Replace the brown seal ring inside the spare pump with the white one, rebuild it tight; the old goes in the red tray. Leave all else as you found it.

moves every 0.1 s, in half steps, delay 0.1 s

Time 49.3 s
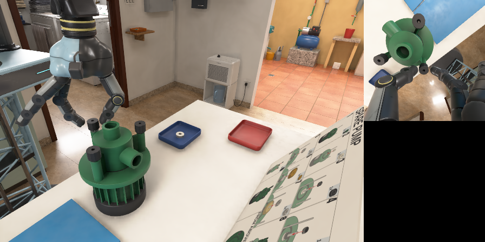C531 R452563360496600499402496481030t500472676i530624657m500525678r470625657e380413397

Rt500506500m500494500
Rt500506500m500494500
Rt500500499m500494500
Rt500505498i500499501m500493497r500498501
Rt500510496i500495505m500485493r500493506
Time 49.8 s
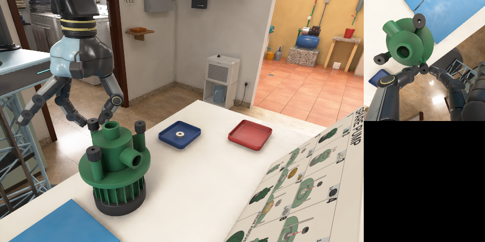C531 R452563360496600499402496481023t500475676i530624657m500521679r470625657e380413397

Rt500516494i500493506m500478490r500493506
Ri500493506r500492506
R500498500500474500500i500492506r500492506
R500498500500436500500i500492506r500492506
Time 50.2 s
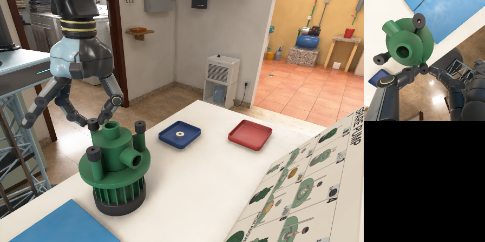C531 R452563360496600499402496479020t500476675i530618663m500519678r470616664e380413397

R500498500499412502500i500492506r500492505e491498487
R500498500496404505500i500492505r500492505
R502498501492402507500i500492505r500492505
R501498503490402507500i500493504r500492505
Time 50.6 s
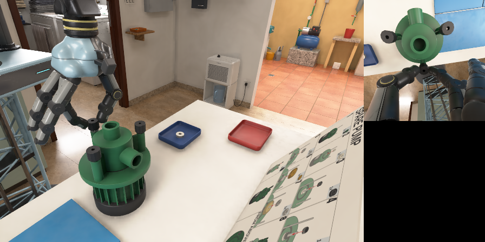C531 R452563360495600494434492426020t500476675i530608670m500519678r470607670e379412395

R499500502494404504500i500493504r500492504
R498498499497410501500r500493504
R498498499500416500500i500495502r500494503
R498500499500420500500e475496486
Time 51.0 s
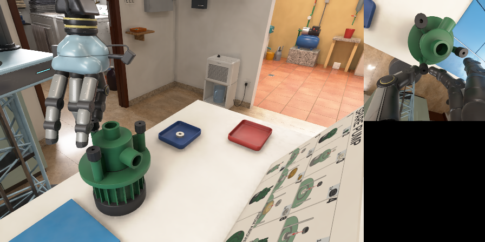C531 R452563360500599488496488401020t500477675i530601674m500520678r470598675e377412396

R498498499500420500500i500497501
R499498497500422500500i500496501
R499500497500424500500
R499498497501426498500
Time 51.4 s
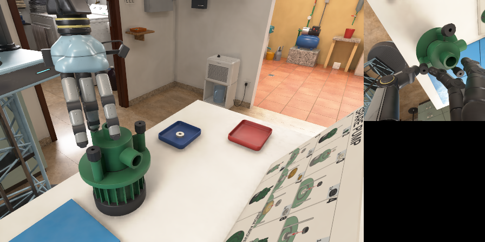C531 R452563360506599489551488415020t500477675i530595676m500520678r470595676e372411393

R499498497501426498500
R501500498500426500500
R501500498500424500500
R501498498501424498500e479504464
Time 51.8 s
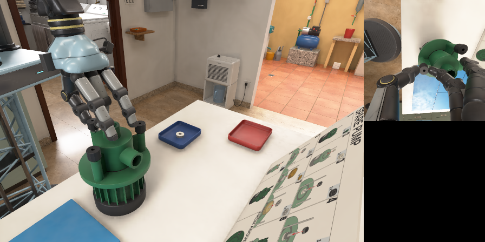C531 R452563360511599494588488453020t500477675i530594676m500520678r470595676e368411389

R501498498501424498500
R501500498502424501500
R501500498502420501500
R501500498503418499500
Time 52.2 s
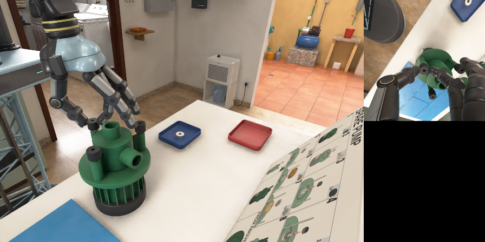C531 R452563360512599501599488508020t500477675i530594676m500520678r470595676e365412382

R501498498501414498500
R503498499499410502500
R503498499496406505500e493526439
R503498499495404506500
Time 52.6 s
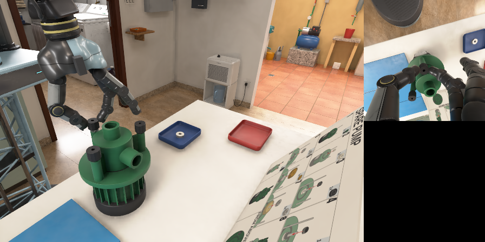C531 R452563360508599507575489565020t500477675i530594676m500520678r470595676e362415372

R502496501493402506500
R502496501494402504500
R501496503495402502500
R500498500500402500500
